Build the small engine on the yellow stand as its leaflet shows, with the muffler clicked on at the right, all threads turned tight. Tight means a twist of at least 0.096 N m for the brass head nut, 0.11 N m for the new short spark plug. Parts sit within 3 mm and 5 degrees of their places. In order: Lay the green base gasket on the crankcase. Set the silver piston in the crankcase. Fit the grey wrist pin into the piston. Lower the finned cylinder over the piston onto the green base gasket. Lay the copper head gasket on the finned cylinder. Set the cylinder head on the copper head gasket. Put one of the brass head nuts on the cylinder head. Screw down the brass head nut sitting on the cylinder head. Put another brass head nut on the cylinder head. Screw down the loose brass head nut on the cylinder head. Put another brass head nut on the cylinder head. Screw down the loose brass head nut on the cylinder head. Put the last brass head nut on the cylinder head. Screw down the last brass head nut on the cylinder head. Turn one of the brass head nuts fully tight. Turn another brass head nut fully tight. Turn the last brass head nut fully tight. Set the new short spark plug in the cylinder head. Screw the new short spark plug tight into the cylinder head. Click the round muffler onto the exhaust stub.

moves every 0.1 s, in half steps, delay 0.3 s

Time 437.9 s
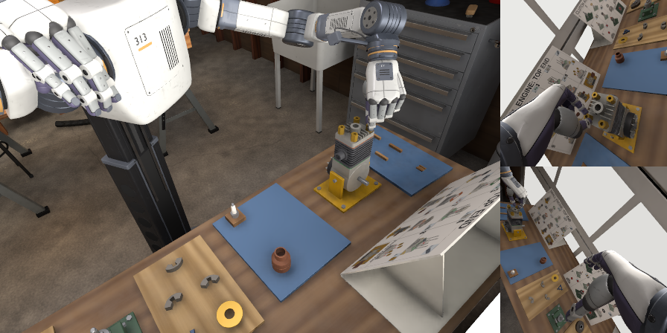C541 R440543341500600500591500458096t515488623i521606624m504606625r487607622l472604602e346533334 L559613406500600500512500599001t516465624i516442625m506455563r490458556l478458551e529588498

L500498500500494500500t500493498i501507498r500499500
L500496500500488500500t500501500i499499500r500501500
L498494500500486500500t500503500i497497500r500501500
L498492502500486500500t500503500i498497500
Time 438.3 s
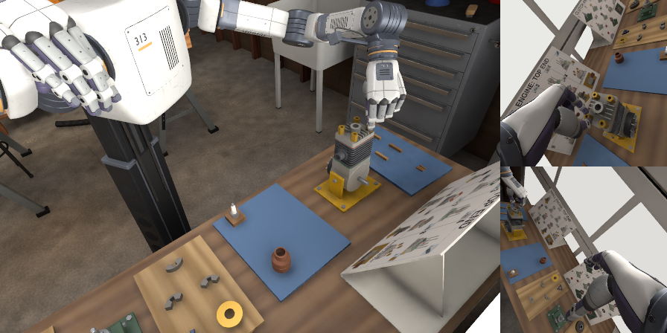C541 R440543341500600500591500458096t515488623i521606624m504606625r487607622l472604602e346533334 L559613406500600500511500599002t516466624i519442625m506455563r490457556l478458551e529588498

L500494500
L502498500500496500500i499498500m500500502r500501502l500501501
Lt500501500i500498500m500500504r500501506l501502505
Lm500501505r500501505l500501504
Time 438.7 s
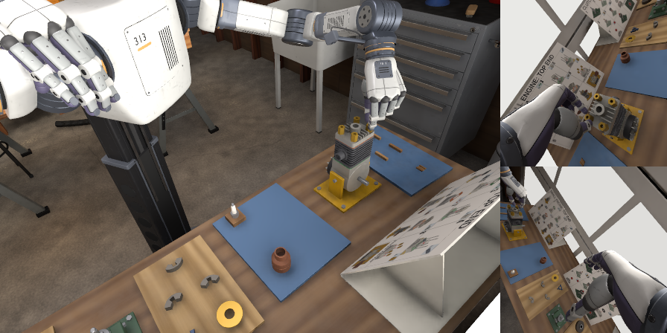C541 R440543341500600500591500458096t515488623i521606624m504606625r487607622l472604602e346533334 L558611406500600500502500600007t515469624i515439626m506455563r490458556l478458551e529588500

Li500499500m500501508l500501503
L500504500500496500500r500500502l500501504
L500506500500488500500m500500505l501501504
L500502500500460500500r500500502
